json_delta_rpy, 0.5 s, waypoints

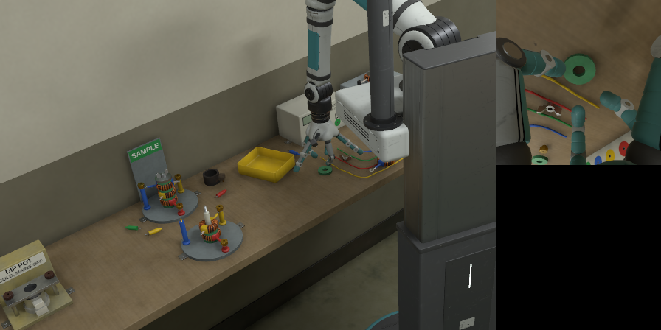R 427 166 50, 0 0 -100, 100 0 0, 53, tips 0 -35 137, 111 -36 131, 20 28 136, -20 28 136, -113 -36 129. Base. Camera -1180 730 1078, 84 -16 -51, -27 -95 -14

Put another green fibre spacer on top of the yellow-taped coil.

{"arm": {"position": {"x": 0.5, "y": -0.1, "z": -52.1}, "rotation": {"roll": 0.1, "pitch": -0.1, "yaw": 0.0}, "grip": 0.33, "thumb": {"thumb_x": 0.0, "thumb_y": 2.4, "thumb_z": -3.4}, "index": {"index_x": 2.1, "index_y": -0.2, "index_z": -2.2}, "middle": {"middle_x": -0.3, "middle_y": -0.8, "middle_z": -1.6}, "ring": {"ring_x": 0.9, "ring_y": -0.3, "ring_z": -1.4}, "little": {"little_x": 0.8, "little_y": 0.1, "little_z": -0.3}}, "base": {"forward": 0.0, "left": -0.1, "turn_left": 0.0}}
